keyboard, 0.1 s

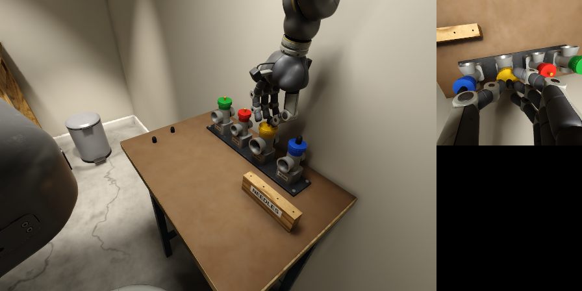R 154 293 519, -6 99 14, -44 -15 89, 14, tips 0 -18 175, 30 15 177, 0 19 179, -30 14 177. Camera 458, 2 61 79, 100 -3 0

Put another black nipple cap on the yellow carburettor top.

> a13 r8 w3 z9 thumb 0 -3 0 index 0 3 0 middle 0 1 0 ring 0 3 0
